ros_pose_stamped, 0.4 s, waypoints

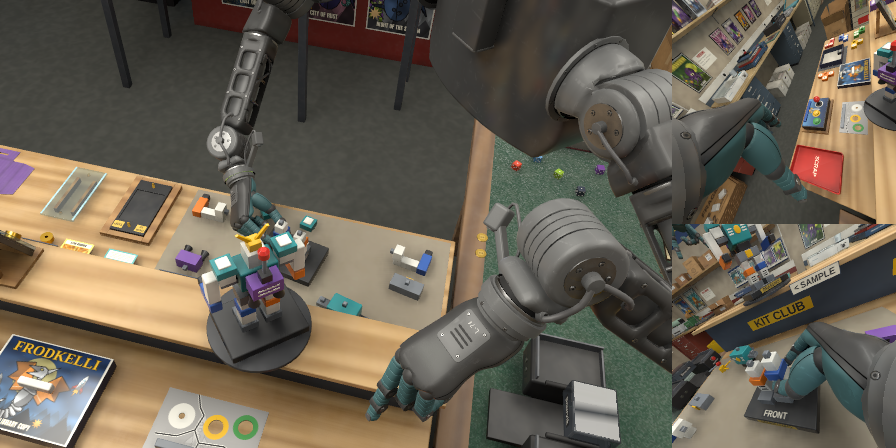R 374 -117 63, -52 69 -51, 79 61 1, 10, tips 15 28 124, 15 61 126, 7 45 63, -10 43 56. L 431 398 398, 0 0 -100, -100 0 0, 72, tips 15 12 123, 15 -105 124, 6 -43 75, -10 -40 67. Base. Camera 671 592 979, -34 -57 -75, -89 46 6
right_pose: {position: {x: 0.3736, y: -0.1172, z: 0.0626}, orientation: {x: -0.383, y: -0.780, z: -0.222, w: 0.442}}
right_gripper: {position: 0.0100}
right_thumb: {thumb_x: 0.0155, thumb_y: 0.0279, thumb_z: 0.1243}
right_index: {index_x: 0.0153, index_y: 0.0612, index_z: 0.1258}
right_middle: {middle_x: 0.0067, middle_y: 0.0447, middle_z: 0.0629}
right_ring: {ring_x: -0.0100, ring_y: 0.0430, ring_z: 0.0558}
left_pose: {position: {x: 0.4311, y: 0.3981, z: 0.3980}, orientation: {x: 0.707, y: -0.707, z: 0.000, w: 0.000}}
left_gripper: {position: 0.0718}
left_thumb: {thumb_x: 0.0151, thumb_y: 0.0123, thumb_z: 0.1230}
left_index: {index_x: 0.0155, index_y: -0.1055, index_z: 0.1238}
left_middle: {middle_x: 0.0060, middle_y: -0.0435, middle_z: 0.0745}
left_ring: {ring_x: -0.0096, ring_y: -0.0398, ring_z: 0.0666}
base: {forward: 0.0000, left: 0.0000, turn_left: 0.000}

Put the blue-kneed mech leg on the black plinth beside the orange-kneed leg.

right_pose: {position: {x: 0.3727, y: -0.1176, z: 0.0605}, orientation: {x: -0.373, y: -0.786, z: -0.224, w: 0.439}}
right_gripper: {position: 0.0000}
right_thumb: {thumb_x: 0.0170, thumb_y: 0.0462, thumb_z: 0.1190}
right_index: {index_x: 0.0184, index_y: 0.0429, index_z: 0.1195}
right_middle: {middle_x: 0.0066, middle_y: 0.0448, middle_z: 0.0635}
right_ring: {ring_x: -0.0099, ring_y: 0.0422, ring_z: 0.0565}
left_pose: {position: {x: 0.4313, y: 0.3980, z: 0.3980}, orientation: {x: 0.707, y: -0.707, z: 0.000, w: 0.000}}
left_thumb: {thumb_x: 0.0150, thumb_y: 0.0119, thumb_z: 0.1231}
left_index: {index_x: 0.0157, index_y: -0.1056, index_z: 0.1242}
left_middle: {middle_x: 0.0061, middle_y: -0.0435, middle_z: 0.0738}
left_ring: {ring_x: -0.0099, ring_y: -0.0397, ring_z: 0.0667}
